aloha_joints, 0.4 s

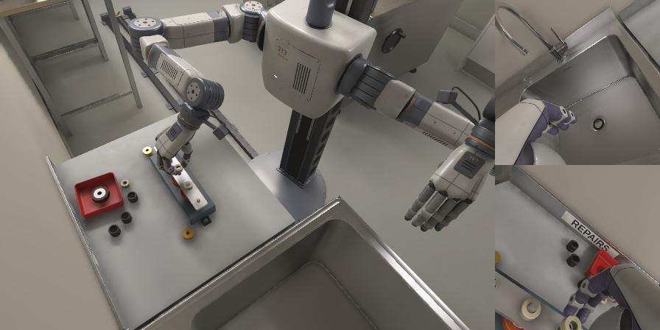R joints 94 24 -85 104 -122 97 -90, 563 -39 954, 0 0 -100, 98 -22 0, 16, tips 15 30 124, 25 59 125, 7 61 125, -10 42 56, -22 41 51. L joints -51 77 104 118 97 -104 16, 323 480 1110, 0 0 -100, -100 0 0, 96, tips 15 12 123, 21 -106 124, 4 -106 125, -13 -107 122, -28 -104 102. Torso joints 591. Base. Camera 833 411 1673, -46 -36 -81, -67 74 5
[-0.892, 1.348, 1.808, 2.056, 1.692, -1.812, 0.275, 1.00, 0.015, 0.012, 0.123, 0.021, -0.106, 0.124, 0.004, -0.106, 0.125, -0.013, -0.107, 0.122, -0.028, -0.104, 0.102, 1.642, 0.412, -1.482, 1.822, -2.130, 1.685, -1.577, 0.16, 0.015, 0.030, 0.124, 0.025, 0.059, 0.125, 0.007, 0.061, 0.125, -0.010, 0.042, 0.056, -0.022, 0.041, 0.051, 0.591, 0.000, 0.000, 0.000]

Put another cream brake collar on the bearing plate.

[-0.892, 1.348, 1.808, 2.055, 1.692, -1.811, 0.275, 1.00, 0.015, 0.012, 0.123, 0.021, -0.106, 0.124, 0.004, -0.106, 0.125, -0.013, -0.107, 0.122, -0.028, -0.104, 0.102, 1.627, 0.414, -1.495, 1.826, -2.146, 1.673, -1.568, 0.01, 0.018, 0.045, 0.120, 0.023, 0.051, 0.123, 0.006, 0.055, 0.122, -0.010, 0.043, 0.055, -0.022, 0.042, 0.051, 0.591, 0.000, 0.000, 0.000]
